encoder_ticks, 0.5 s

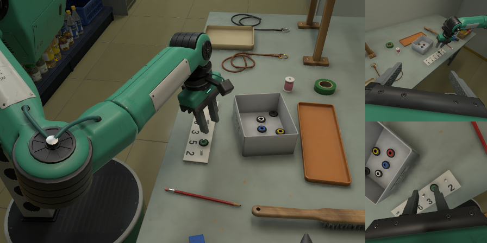R joints 66 47 -78 113 -118 86 -79, 559 -204 74, 20 0 -98, -59 -80 -12, 34. L joints 30 76 -15 144 -88 49 2, 432 196 328, 48 -72 -51, -84 -54 -3, 110. Torso joints 651. Camera 545 -840 625, -6 76 -65, 100 5 -4
2798,2582,1165,3331,707,3025,1150,34,2390,2915,1876,3682,1042,2610,2073,110,651

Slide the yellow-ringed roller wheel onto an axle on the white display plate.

2879,2481,1132,3137,683,2937,771,34,2390,2915,1875,3681,1041,2611,2073,110,651
